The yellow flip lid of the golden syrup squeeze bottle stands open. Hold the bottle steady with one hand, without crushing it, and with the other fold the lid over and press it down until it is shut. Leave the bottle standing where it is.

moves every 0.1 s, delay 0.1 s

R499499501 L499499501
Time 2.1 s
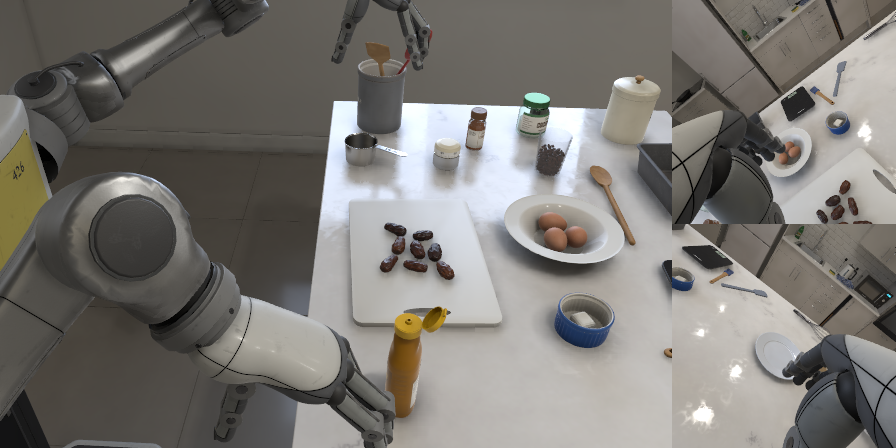C537 R495606326500600500600500496104t509490633i525612635m507613635r489613631e413602275 L517585474500600500400500504104t509510633i525388635m506387635r489387631e452584540

Lt501495501i500497499m500499500
Lt504473505i501484493m500490499r500496499
Lt511435500i503469481m499475495r498487496
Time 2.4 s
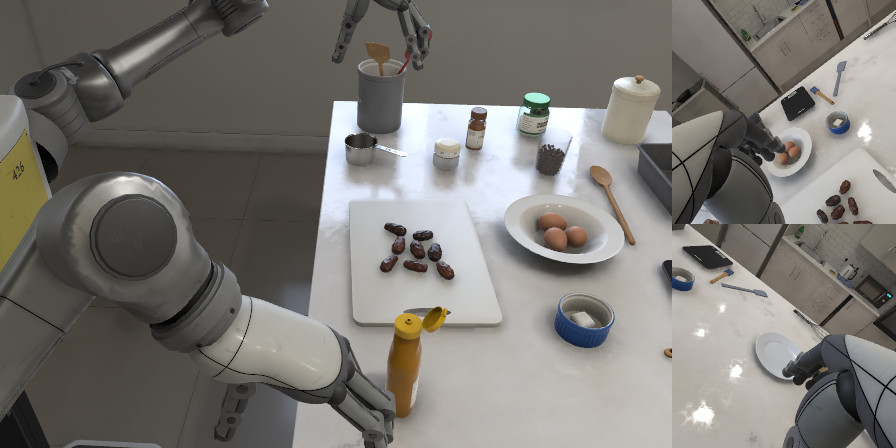C537 R495606326500600500600500496104t509490633i525612635m507613635r489613631e413602275 L517585475500600500400500504104t509509633i525387635m506387635r489387631e452584540

Lt517408479i503465474m499463487r495468484
Lt517416465i503474478m498461478r494468482
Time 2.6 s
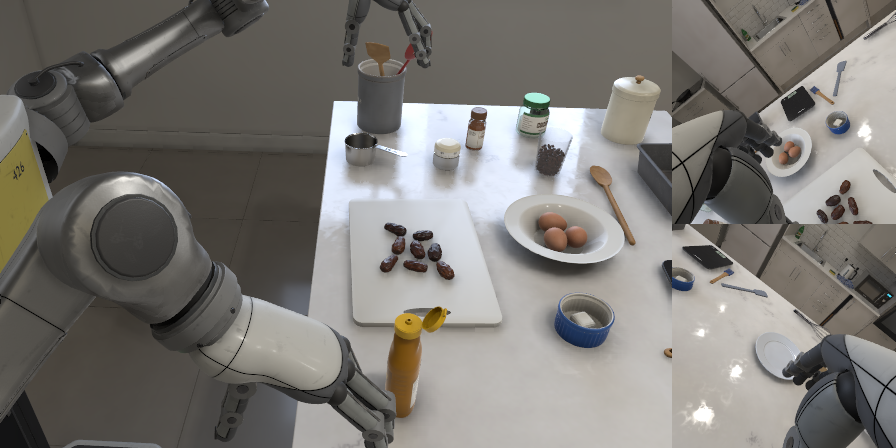C537 R495606326500600500600500496104t509490633i525612635m507613635r489613631e413602275 L517585475500600500400500504092t513481638i526371628m506375634r488381630e452584540

Lt511449469i501487488m499478485r495473479
Lt505481484i501495494m499490491r497490491
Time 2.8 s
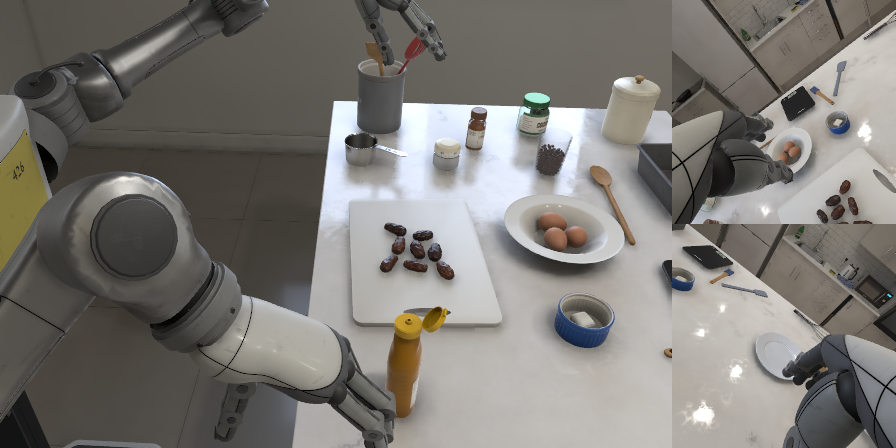C537 R495606326500600500600500496104t509490633i525612635m507613635r489613631e413602275 L517585475500600500400500504052t525418621i528352613m505348622r484357618e452584540

Lt502494494i501497497m500499499
Lt500501500i502507507m500531519r500514511
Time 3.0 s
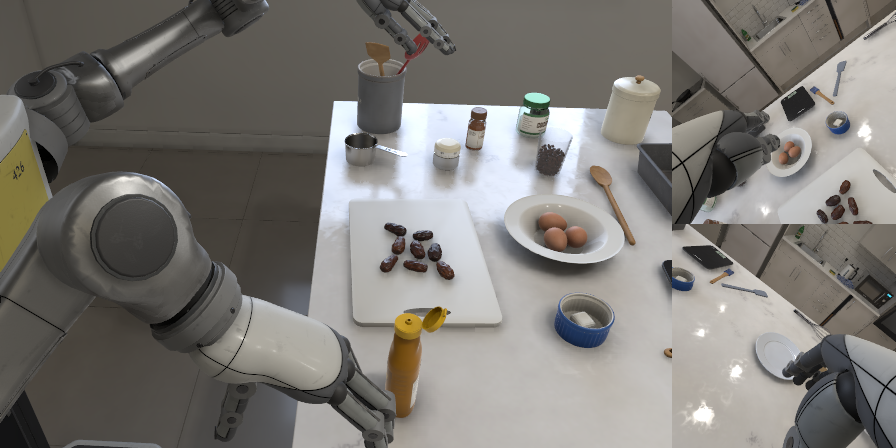C537 R495606326500600500600500496104t509490633i525612635m507613635r489613631e413602275 L517585475500600500400500504040t529399605i528348608m505339615r482346608e452584540

Lt499505499i502521516m500590515r504563523
Lt498514500i503522516m501612470r507605493
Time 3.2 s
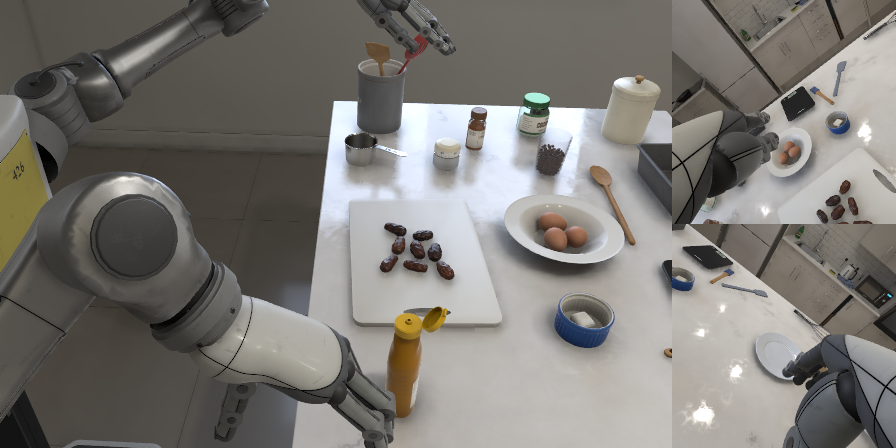C537 R495606326500600500600500496104t509490633i525612635m507613635r489613631e413602275 L517585475500600500400500504034t530398604i529349610m505346621r481350611e452584540

Lt498514498i501522513m501579438r507592447
Lt498510501i501512505r504546435
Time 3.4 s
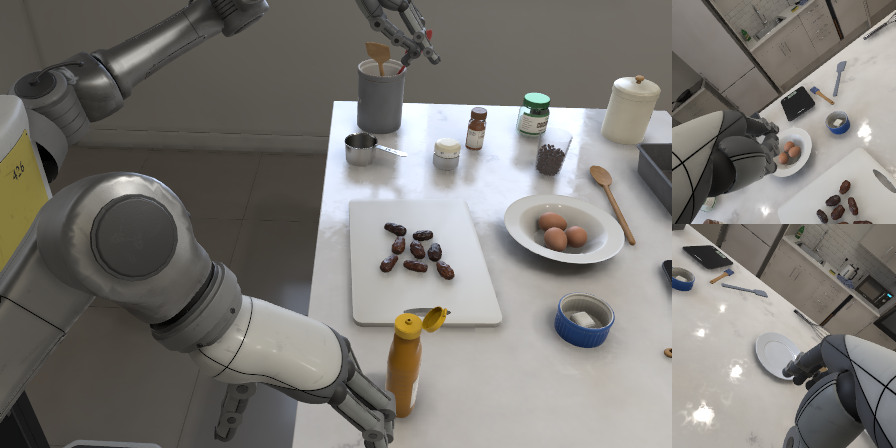C537 R495606326500600500600500496104t509490633i525612635m507613635r489613631e413602275 L517585475500600500400500504000t528406603i531372628m505447610r487437620e452584540

Lt499506501i500506501
Lt500502499i500500499
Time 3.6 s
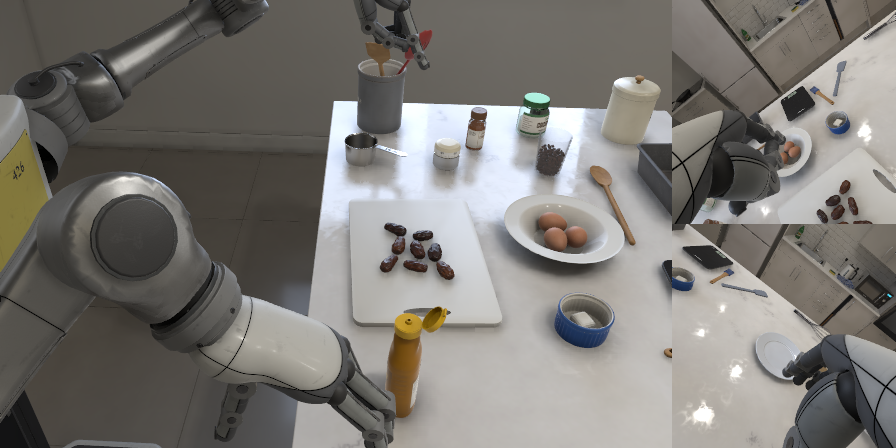C537 R495606326500600500600500496104t509490633i525612635m507613635r489613631e413602275 L517585475500600500400500504000t528412603i531381632m505458579r489461576e452584540

Lt500501499i500498498r500499497
R500502504502500499500t501503501i500497501m500496500r500496500 L499502495t500501500i500499499m501500497
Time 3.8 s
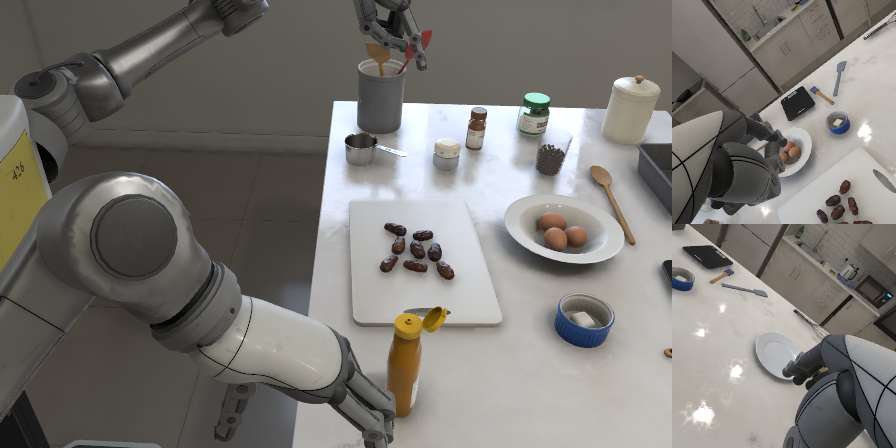C537 R495606326500600500600500496104t509490633i525612635m507613635r489613631e413602275 L517585475500600500400500504000t527414603i531382632m505458575r490460565e452584540

R503507509505501499500t501507501i500493501m500493500r500493500 L500505487t500501500
R508513514509502499500t501504500i500491500m500495500r500495500 L501508476e510499487
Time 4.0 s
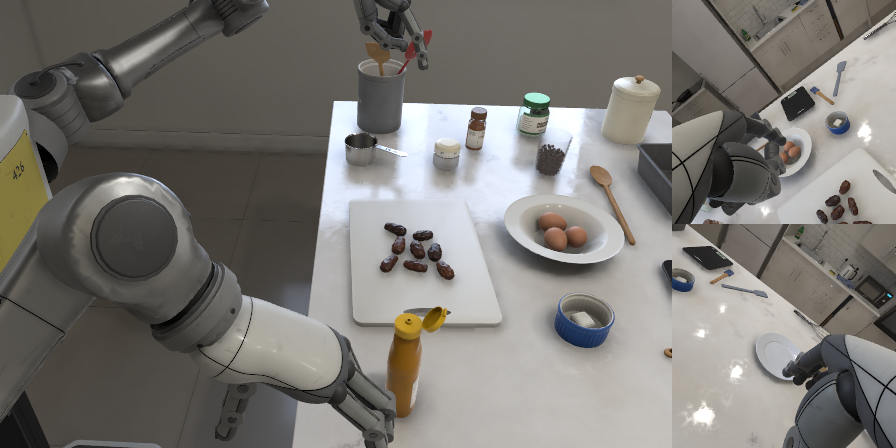C537 R495607328501600502600500496103t509492634i525611635m507610635r489611631e413603275 L517586473500600500400500504000t527414602i531381631m506457575r489459564e454584538

R512518519512502498500t501504500i500497499m500495500r500495500 L503511467e510494484
R514522523514502498500t501503500i500498499m500496500r500496500 L504515461e514495478
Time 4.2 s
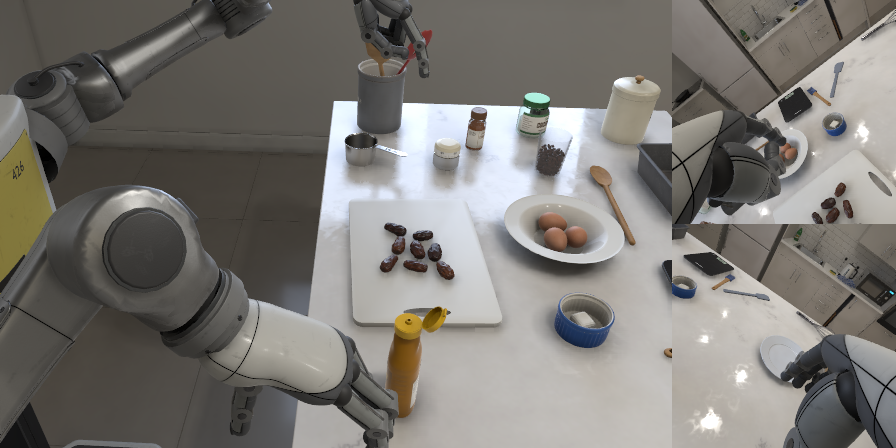C537 R497609330501600507600500494093t510496634i525604636m506607635r489607631e414605275 L518587469500600500400500504000t527414602i531382631m506457574r489459564e455584537

R514525526516503497500t500504501i500499500m500498500 L504517457m500500497e518501473
R514527527517503497500t500512501i500493501m500497500 L504519456
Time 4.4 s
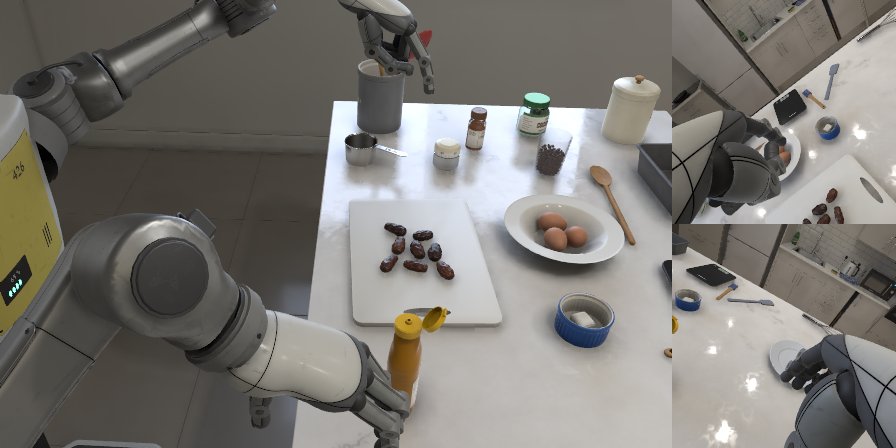C537 R500614335502598518600499493091t510497634i525604635m506604635r489605631e416610276 L519591460500600500400500504000t527414602i531382631m506457574r489459564e457582532

R514528527517503497500t500501500i500499500m500499500 L504519456
R514529526517503497500t499503500i500497500m500498500 L504520457
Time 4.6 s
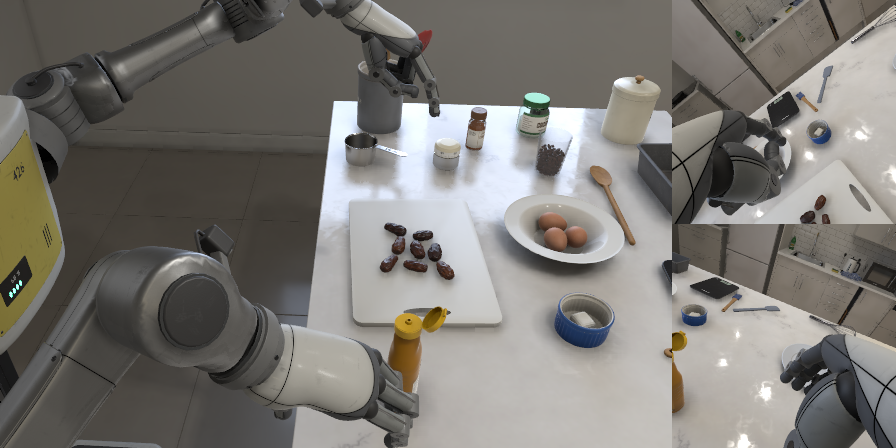C537 R504620342505595530599498490085t510501635i525601636m506603635r489603631e417616276 L520595450500600500400500504000t527414602i531382631m505457573r489459564e462583526

R513530527517503497500t499495499i500503500m500501500 L504521457m500500497
R513530527517503497500m500501500 L504521458
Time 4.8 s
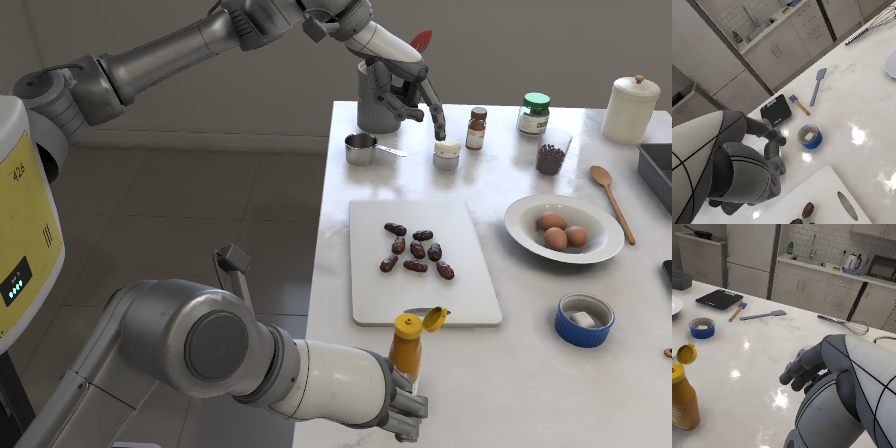C537 R507627348507591542599498488082t511502635i525600636m506602635r489603631e418624277 L521599441500600500400499504000t527414602i531382631m505457573r489459564e466585519

R512530526517503497500m500501500 L504522459
R512531526517503497500 L504524459m501500497
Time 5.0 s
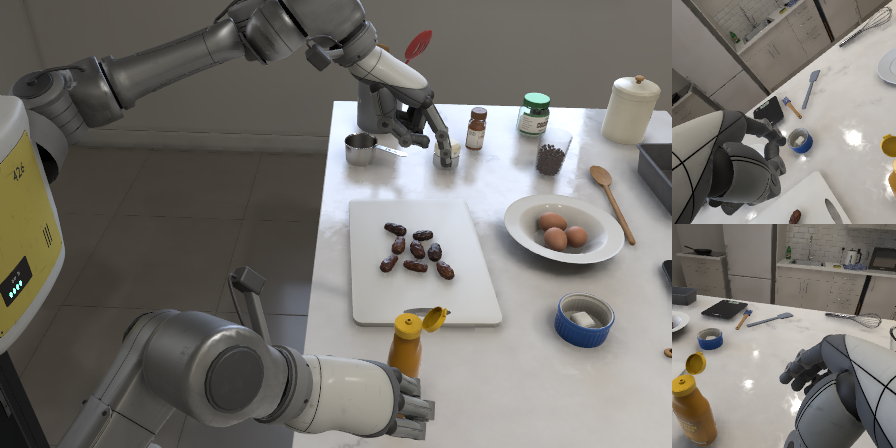C537 R510633354510584553599497485086t510500634i525602636m506603635r489603631e419633279 L523604431499600500400499504000t527415602i531382631m505457572r489459564e469586511

R512532526517503497500 L503526460
R511533526517503497500 L504526461e510511466
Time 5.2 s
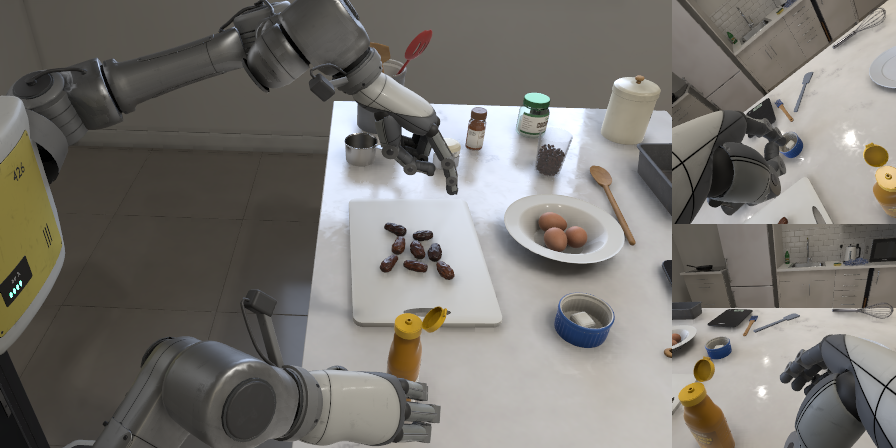C537 R513640360513577563598498483087t510499634i525603636m506603635r489603631e419643282 L524610422499600500400499504000t527415602i531382631m505457571r489459564e472589504

R511533526517503497500 L504527462e508511467
R510531524516503497500 L502526465m500500498
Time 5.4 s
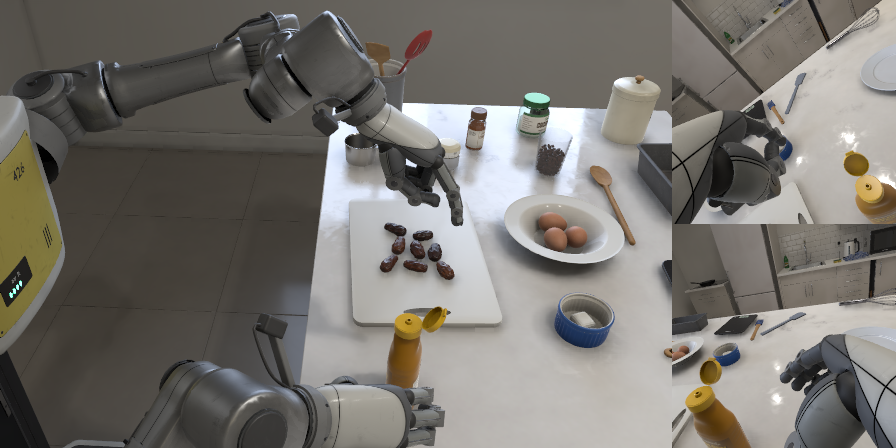C537 R516647366515568572598498481087t510499634i525603636m506603635r489603631e419654286 L525616413499600500400499504000t527415602i531381631m506457571r489459564e474591497

R508529521514503498500 L502524470
R506522517511503498500 L502519477
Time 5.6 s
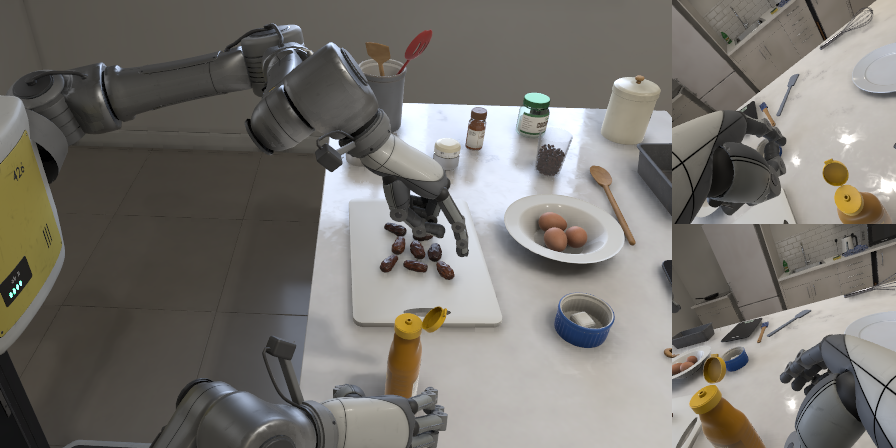C537 R519655372519556581598499478087t510499634i525603636m506603635r489603631e417669295 L526623403499600500400499504000t527415602i531381631m506457571r489459564e476595487

R504516513508502498500 L501514484
R502509508505501499500 L500507491
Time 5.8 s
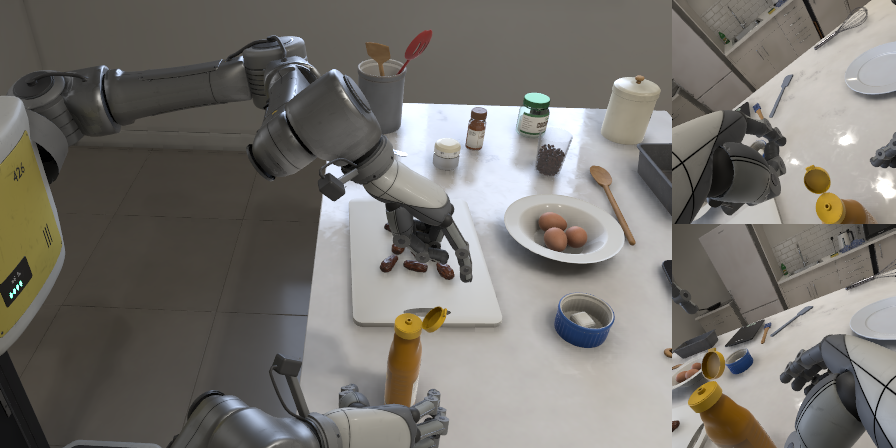C537 R521658375520551584597500476087t510499634i525603636m506603635r489603631e416672297 L527626399499600500400499504000t527415602i531382631m506457571r489459564e477596485

R500503504 L499502498
L498500501
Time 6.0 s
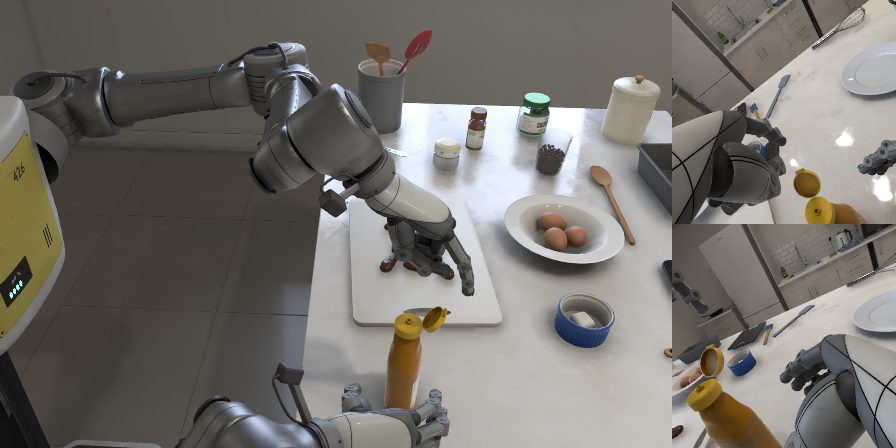C537 R521661376521547586597500476087t510499634i525603636m506603635r489603631e415676300 L527628396500600500400500504000t527415602i531382631m506457571r489459564e477597482

hold
hold
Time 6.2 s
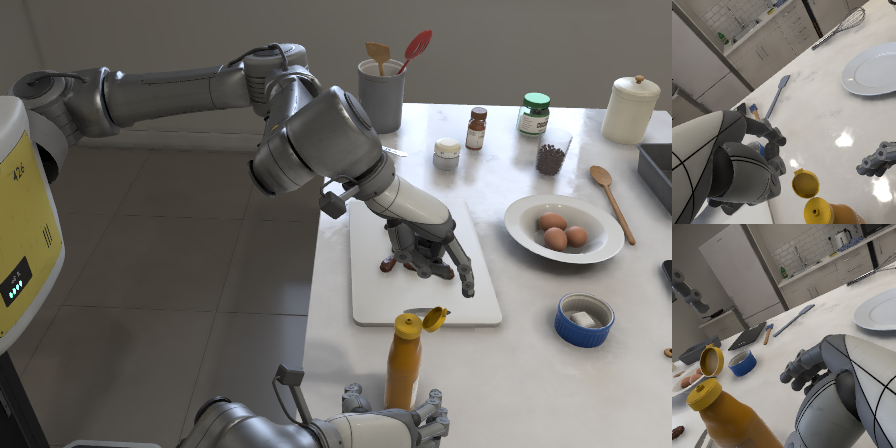C537 R522661377522547586597500476087t510499634i525603636m506603635r489603631e415676300 L527629396500600500400500504000t527415602i531382631m506457571r489459564e477598483

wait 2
R498498502 L498498502
L498497503
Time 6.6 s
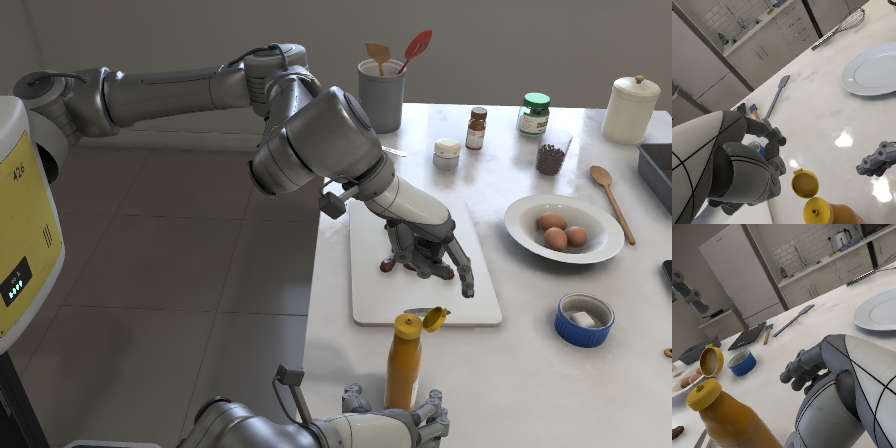C537 R522661377522547586597500476087t510499634i525603636m506603635r489603631e415676300 L527629396500600500400500504000t527415602i531382631m506457571r489459564e477598483

R498498502
hold
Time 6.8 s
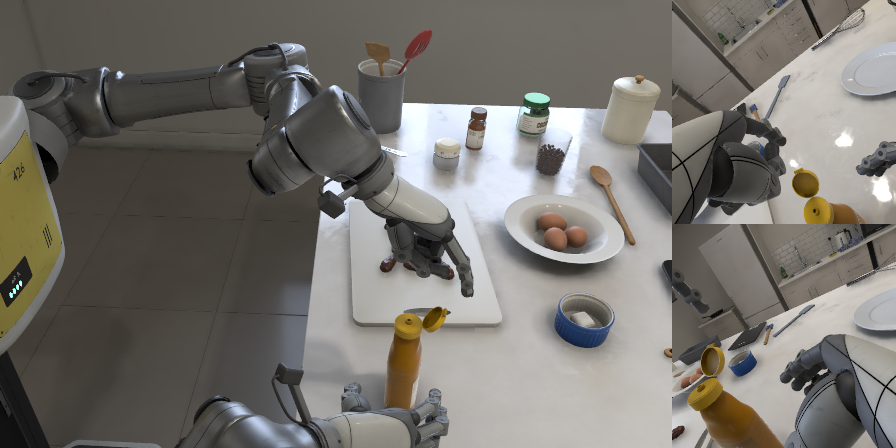C537 R521661377522547586597500476087t510499634i525603636m506603635r489603631e415676300 L527628397500600500400500504000t527415602i531382631m506457571r489459564e477597483

hold
R502503510t500501500m500498500r500498500 L499500501
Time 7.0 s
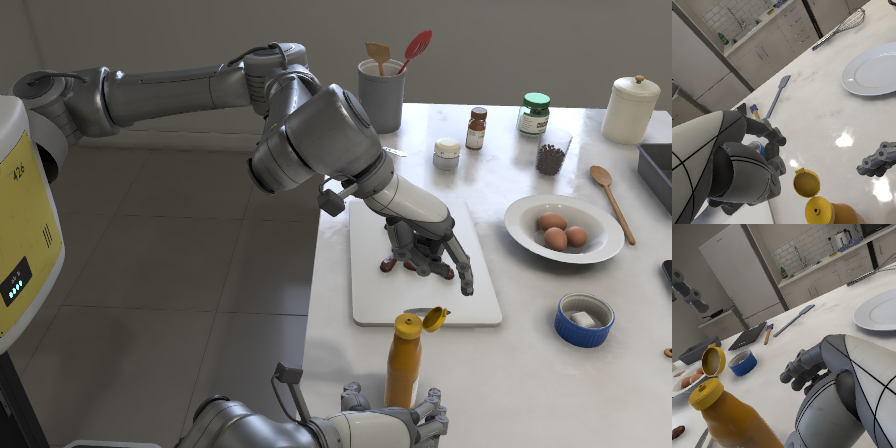C537 R521661377522547586597500476087t510499634i525603636m506603635r489603631e415676300 L527628397500600500400500504000t527415602i531382631m506457571r489459564e477597483

R506507520t501505500i500496500m500494500r500494500 L499501501
R508511528t501508500i500492500m500491500r500491500 L500502502
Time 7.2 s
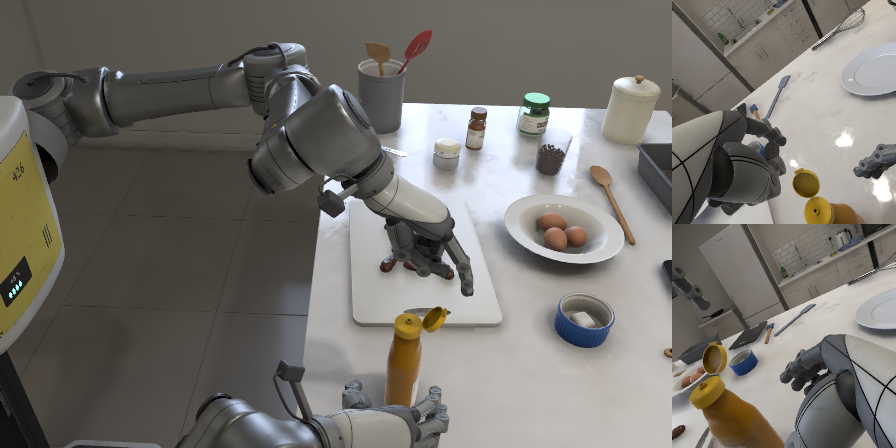C537 R522662379521547586597500476086t510500634i525602636m506602635r489602631e416677301 L527628397500600500400500504000t527415602i531382631m506457571r489459564e477597483

R508513530t502510500i500490500m500490500r500490500 L501503503
R506512528t501504500i500491500m500495500r500495500 L501503502
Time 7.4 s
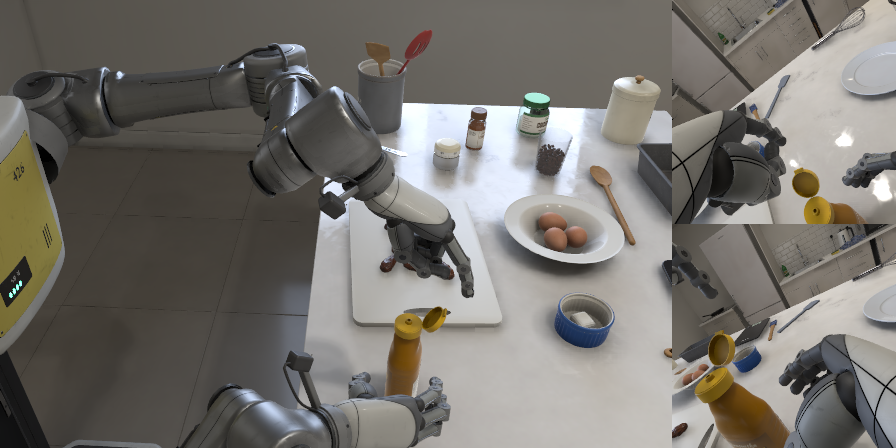C537 R524665386521547586597500476074t511505634i525596636m506596635r489596631e419679306 L527629397500600500400500504000t527415602i531382631m506457571r489459564e477598483

R505510524t501504500i500497500m500495500r500496500 L500502502
R503508518t500501500i500501500m500499500 L499501501
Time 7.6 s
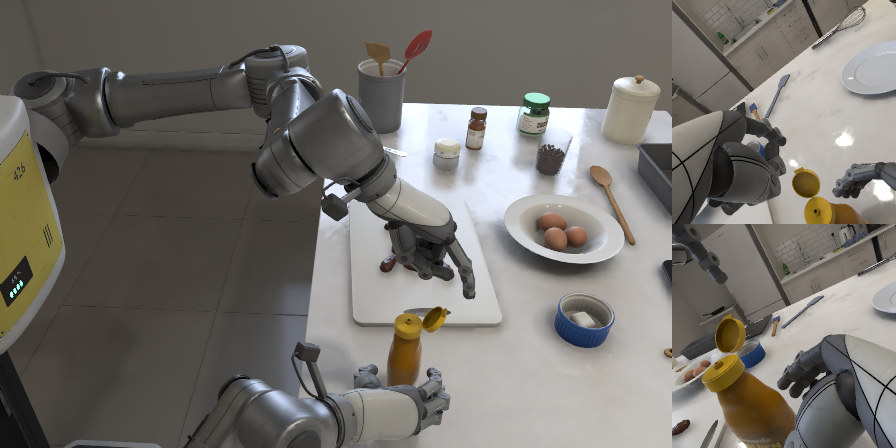C537 R526667391521547586597500476066t512509634i525591636m506592635r489592631e421682311 L528630397500600500400500504000t527415602i531381631m506457571r489459564e477598483

R502505512t500508500i500498500m500497500 L499501502
R500502507t500501500i500499500m500499500
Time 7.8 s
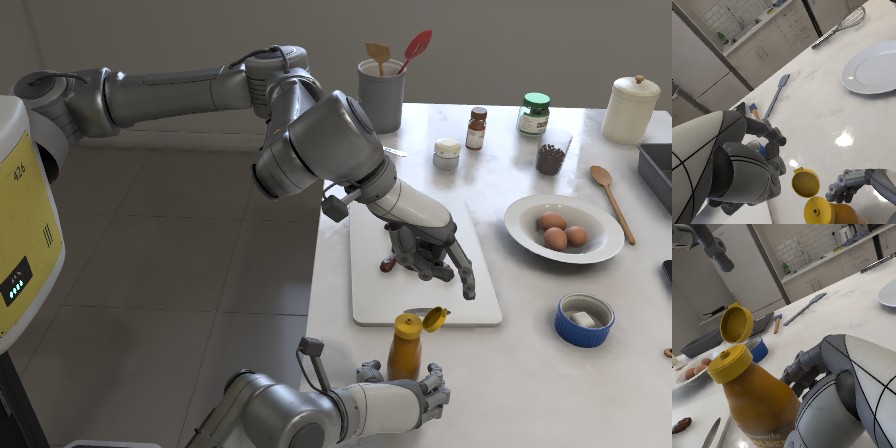C537 R526669395521547586597500476065t512510634i525592636m506591635r489591631e422684315 L528630397500600500400500504000t527415602i531382631m506457571r489459564e477599483

Rt500502500
Rt500499500i500499500
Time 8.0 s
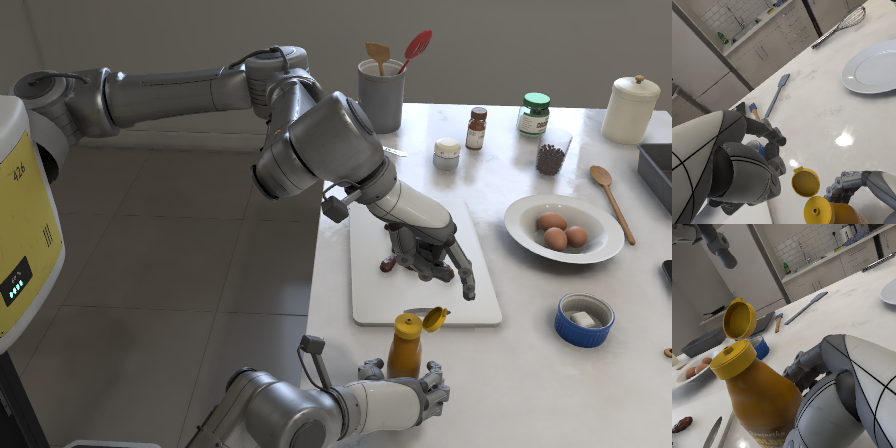C537 R527670395521547586597500476060t512513634i525590636m506589635r489590631e422685316 L528631397500600500400500504000t527415602i531382631m506457571r489459564e477599483

hold
Rt500501500m500498500r500498500
Rt501505500i500496500m500495500r500495500 L499502501
Rt501508500i500493500m500492500r500492500 L499505501
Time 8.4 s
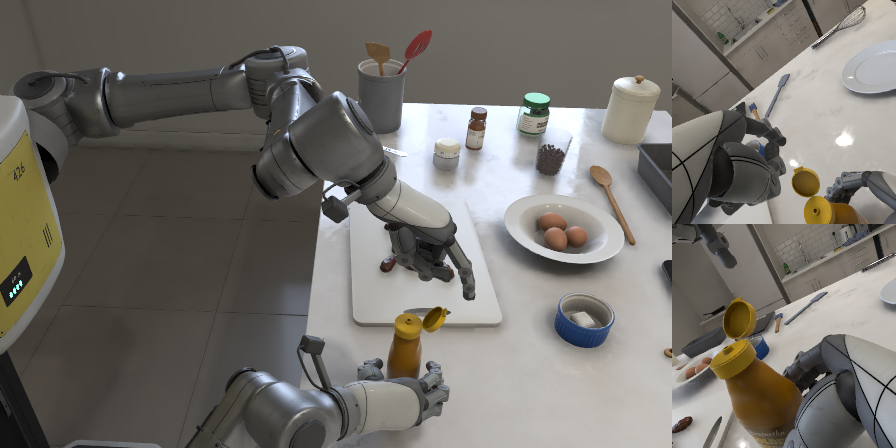C537 R527670395522547586597500476059t512513634i525589636m506588635r489589631e422685316 L528631397500600500400500504000t527415602i531381631m506457571r489459564e477599483

Rt502510500i500491500m500490500r500490500 L500508501
Rt502510500i500490500m500489500r500489500 L500510501
